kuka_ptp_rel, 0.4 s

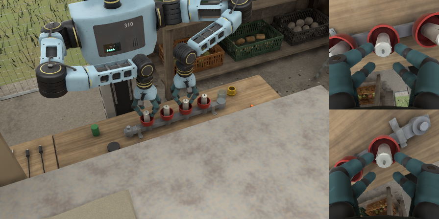R joints 94 15 -99 114 -90 81 38, 330 22 897, 0 0 -100, -50 -87 0, 30, tips 18 -23 131, 19 23 131, -19 23 131, -19 -23 131. L joints 108 61 -116 138 -92 77 -27, 326 186 897, 0 0 -100, -21 -98 0, 31, tips 18 23 131, 19 -24 131, -19 -23 131, -19 23 131. Torso joints 663. Base. Camera 1195 -212 1783, -67 24 -70, 36 93 -3

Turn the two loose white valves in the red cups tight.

R: PTP_REL {A1 0.00, A2 3.19, A3 -0.17, A4 2.24, A5 -0.34, A6 -0.06, A7 -51.78}
R: GRIP(30.1)
L: PTP_REL {A1 -1.70, A2 -4.38, A3 2.19, A4 -2.76, A5 0.93, A6 -0.06, A7 52.98}
L: GRIP(30.5)
